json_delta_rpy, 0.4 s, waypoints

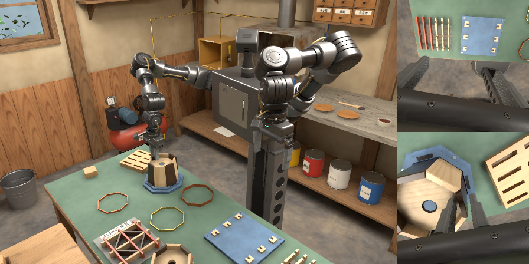R 477 -168 124, 1 -8 -100, 16 -98 8, 24. L 380 506 424, 0 0 -100, 0 -100 0, 110. Base. Camera 973 1084 920, -46 -77 -45, -85 53 -3

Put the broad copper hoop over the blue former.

{"right": {"position": {"x": -0.4, "y": 3.6, "z": 39.3}}, "left": {"position": {"x": -0.1, "y": -0.2, "z": 0.2}}}
